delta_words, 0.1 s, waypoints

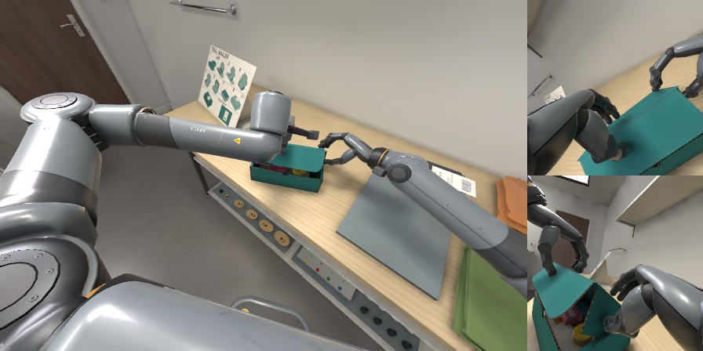R 207 394 440, -66 69 30, -18 -53 83, 39, tips 16 19 123, 26 74 125, 6 75 125, -15 75 121. L 64 351 436, 4 99 16, -25 17 -95, 45, tips 17 -16 123, 26 -77 124, 6 -78 124, -15 -77 121. Base. Camera 1317, 0 76 65, 100 0 0

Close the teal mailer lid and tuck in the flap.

R right 18 up 5 near 3 tipnear 1 open 10t500494500i501507500m500506499r499506500 L down 11 near 1 tipaway 9 tipright 2 close 9t500492499i500502500m500500500r500503500 B500500500
